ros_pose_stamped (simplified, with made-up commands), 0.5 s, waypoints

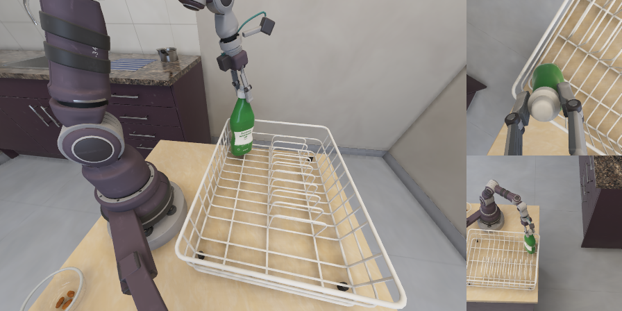R 322 37 229, 34 0 -94, -2 -100 0, 29. Camera 50 -274 392, 44 58 -68, 80 -61 0
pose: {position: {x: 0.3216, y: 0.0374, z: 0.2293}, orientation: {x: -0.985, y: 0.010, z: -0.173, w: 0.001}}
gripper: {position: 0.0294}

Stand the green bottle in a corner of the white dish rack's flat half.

pose: {position: {x: 0.3209, y: 0.0380, z: 0.2273}, orientation: {x: -0.985, y: 0.006, z: -0.170, w: 0.000}}
gripper: {position: 0.0515}
